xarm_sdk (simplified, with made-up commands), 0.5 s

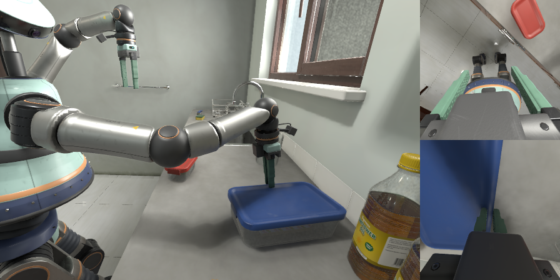R 530 -552 87, 12 -13 -98, 57 82 -4, 11. L 347 -25 351, 0 0 -100, 0 -100 0, 80. Camera 15 -791 404, 67 66 -33, 71 -71 3
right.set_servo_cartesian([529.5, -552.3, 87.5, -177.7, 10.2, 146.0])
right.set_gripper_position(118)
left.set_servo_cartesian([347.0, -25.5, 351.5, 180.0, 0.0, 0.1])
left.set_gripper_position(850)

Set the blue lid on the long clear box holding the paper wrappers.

right.set_servo_cartesian([526.5, -556.1, 86.3, -180.6, 10.1, 145.3])
right.set_gripper_position(10)
left.set_servo_cartesian([346.8, -25.6, 351.5, 180.0, 0.0, 0.1])
